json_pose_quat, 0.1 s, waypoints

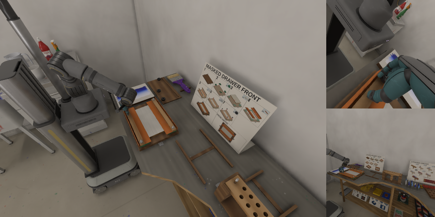R 273 -211 64, 0 0 -100, -20 98 0, 23, tips 12 14 105, 13 62 105, 5 36 62. Base. Camera 228 -887 703, 28 65 -71, 89 -45 -5
{"arm": {"position": [0.273, -0.211, 0.064], "rotation": [0.002, -0.100, 0.995, 0.000], "gripper": 0.023, "thumb": [0.012, 0.014, 0.105], "index": [0.013, 0.062, 0.105], "middle": [0.005, 0.036, 0.062]}, "base": [0.000, 0.000, 0.000]}

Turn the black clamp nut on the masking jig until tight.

{"arm": {"position": [0.290, -0.190, 0.064], "rotation": [0.000, -0.127, 0.992, -0.001], "gripper": 0.025, "thumb": [0.013, 0.013, 0.105], "index": [0.013, 0.065, 0.105]}, "base": [0.000, 0.001, 0.000]}
